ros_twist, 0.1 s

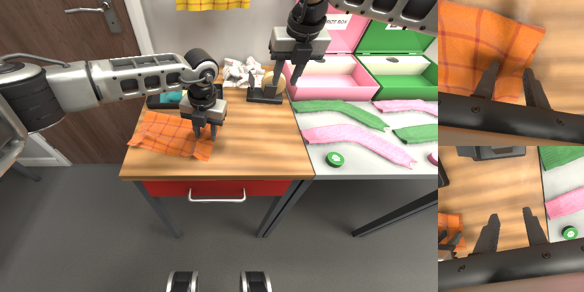R 554 -168 962, 14 0 -99, 0 -100 0, 36. L 488 39 824, 0 0 -100, -27 -96 0, 37. Base. Head 0 52. Camera 115 0 1249, 62 0 -79, 0 -100 0

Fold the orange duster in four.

right_twist: {linear: {x: 0.000, y: 0.000, z: 0.000}, angular: {x: 0.00, y: 0.00, z: 0.00}}
right_gripper: {position: 0.036}
left_twist: {linear: {x: 0.001, y: 0.002, z: -0.019}, angular: {x: 0.00, y: 0.00, z: 0.00}}
left_gripper: {position: 0.038}
cmd_vel: {linear: {x: 0.000, y: 0.000}, angular: {z: 0.00}}
head: {pan: 0.00, tilt: 0.00}
